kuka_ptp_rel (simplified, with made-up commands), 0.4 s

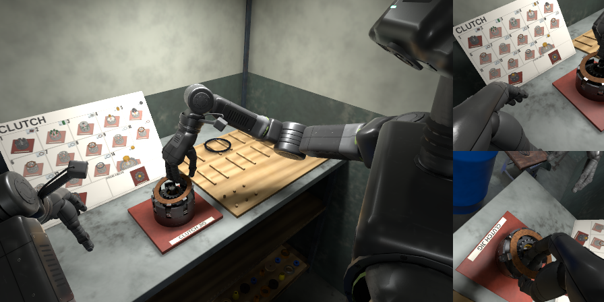R joints 67 26 -40 88 68 -98 -28, 538 -135 869, -5 -22 -97, 31 93 -22, 16, tips 15 32 124, 24 63 125, 6 63 125, -10 43 55, -22 42 51. L joints 59 22 -19 84 58 -91 4, 593 148 901, -17 -30 -94, -87 49 0, 96, tips 15 12 123, 21 -106 124, 4 -106 125, -13 -107 122, -28 -104 102. Torso joints 210. Base. Camera 132 371 1349, 41 -74 -52, -87 -50 2

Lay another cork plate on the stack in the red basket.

R: PTP_REL {A1 -0.32, A2 0.08, A3 -0.05, A4 0.13, A5 -0.12, A6 0.24, A7 -0.06}
R: GRIP(18.1)
R: SET_thumb({thumb_x -1.5, thumb_y -13.5, thumb_z 3.7})
R: SET_index({index_x 0.9, index_y 7.3, index_z 1.3})
R: SET_middle({middle_x 0.4, middle_y 8.6, middle_z 3.1})
